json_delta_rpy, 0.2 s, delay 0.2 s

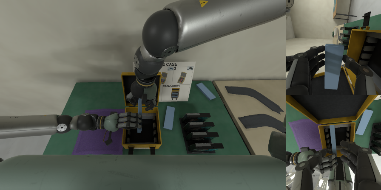R 358 9 1107, 2 10 -99, 0 -99 -10, 37, tips 0 -28 145, 23 27 147, 0 27 147, -23 27 147. L 293 26 1029, 0 -99 -11, 0 11 -99, 43, tips 0 32 145, 23 -29 147, 0 -29 147, -23 -29 147. Base. Head 0 55. Camera 126 2 1504, 57 0 -82, 0 -100 0

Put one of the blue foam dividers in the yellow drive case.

{"right": {"position": {"x": -1.6, "y": 1.1, "z": -18.1}, "rotation": {"roll": 1.0, "pitch": 0.6, "yaw": 0.5}, "grip": 0.24, "thumb": {"thumb_x": 0.0, "thumb_y": 1.8, "thumb_z": 0.0}, "index": {"index_x": 0.0, "index_y": -3.0, "index_z": 0.0}, "middle": {"middle_x": 0.0, "middle_y": -2.5, "middle_z": 0.0}, "ring": {"ring_x": 0.0, "ring_y": -2.5, "ring_z": 0.0}}, "left": {"position": {"x": -0.1, "y": 0.0, "z": 0.4}, "grip": 0.23, "ring": {"ring_x": 0.0, "ring_y": -1.5, "ring_z": 0.4}}}
